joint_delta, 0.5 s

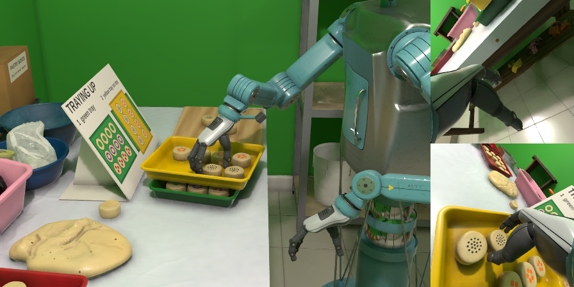R joints 53 3 -56 89 19 -79 33, 526 58 851, 0 0 -100, 89 45 0, 64, tips 15 7 125, 21 86 125, 4 87 125. L joints -31 28 -14 129 -9 -52 36, 275 240 695, 0 0 -100, -100 0 0, 96, tips 15 12 123, 21 -106 124, 4 -106 125. Torso joints 277. Base. Camera 560 1309 1449, -3 -92 -39, -100 4 -1

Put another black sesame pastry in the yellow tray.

R508591558667543371533501t500500500i500500500m500500500 B500500500
